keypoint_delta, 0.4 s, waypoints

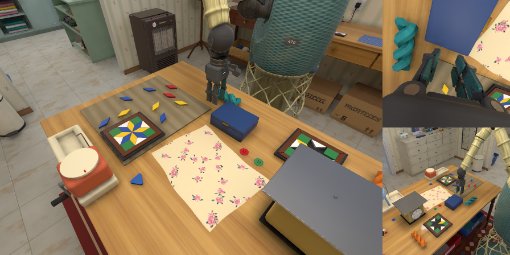R 97 470 646, 1 100 0, -65 0 -76, 37. Base. Camera 577, -1 71 70, 100 1 0

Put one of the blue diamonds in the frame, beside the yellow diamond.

R359500583497500502502500498 B500500500
